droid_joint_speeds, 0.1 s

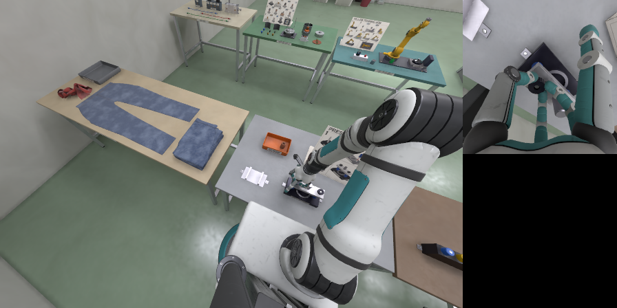R joints -2 36 128 -1 15 101, 453 10 961, 1 0 -100, -15 -99 0, 22, tips 0 -19 145, 94 -31 144, 11 10 145, -8 21 146, -89 -29 145. Torso joints 860. Base. Camera 8 215 1791, 46 22 -86, 42 -91 0

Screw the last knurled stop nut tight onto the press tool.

[0.00, 0.01, -0.01, 0.00, 0.01, 0.00, 0.92, 0.000, -0.021, 0.005, 0.000, 0.000, 0.000, 0.018, 0.012, 0.009, -0.004, 0.026, 0.005, 0.000, 0.000, 0.000, 0.000, 0.000, 0.000, 0.00]
